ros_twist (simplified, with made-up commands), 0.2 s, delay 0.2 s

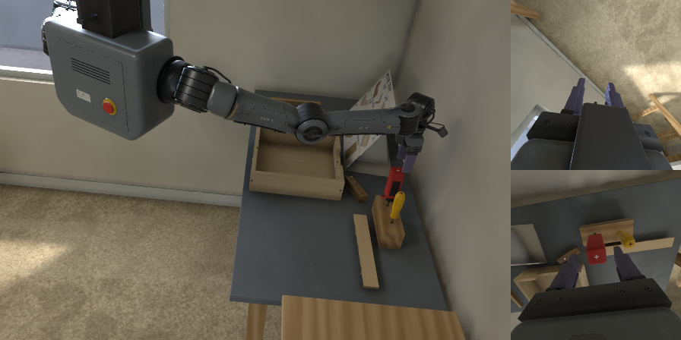R 481 -754 260, 0 -4 -100, -87 -49 2, 64. L 499 338 112, -1 0 -100, -91 42 0, 40. Base. Camera -927 -926 1192, 71 36 -61, 50 -86 8

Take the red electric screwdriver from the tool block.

right_twist: {linear: {x: 0.000, y: 0.000, z: 0.000}, angular: {x: 0.01, y: 0.01, z: 0.00}}
right_gripper: {position: 0.064}
left_twist: {linear: {x: 0.000, y: 0.000, z: 0.000}, angular: {x: 0.00, y: 0.00, z: 0.00}}
left_gripper: {position: 0.040}
cmd_vel: {linear: {x: 0.000, y: 0.000}, angular: {z: 0.00}}
